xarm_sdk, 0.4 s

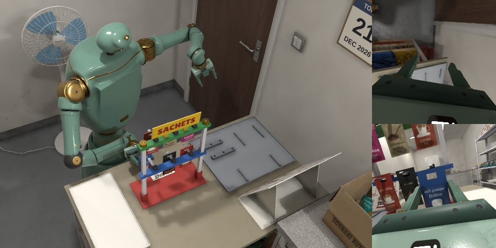R 480 -175 144, 88 -33 32, -35 -94 -1, 66. L 381 415 226, 21 37 -90, 45 78 43, 77. Base. Camera 1314 -998 1543, -43 57 -70, 76 65 7
right.set_servo_cartesian([480.1, -174.9, 144.2, -1.1, -71.0, 160.4])
right.set_gripper_position(507)
left.set_servo_cartesian([380.6, 414.9, 226.2, 154.8, 0.0, 150.1])
left.set_gripper_position(594)
base.move(0.0, 0.0, 0.0)

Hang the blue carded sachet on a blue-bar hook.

right.set_servo_cartesian([495.8, -180.3, 172.2, -0.9, -71.1, 160.7])
right.set_gripper_position(486)
left.set_servo_cartesian([380.6, 414.9, 226.3, 154.8, 0.0, 150.1])
base.move(-0.1, -0.1, 0.0)
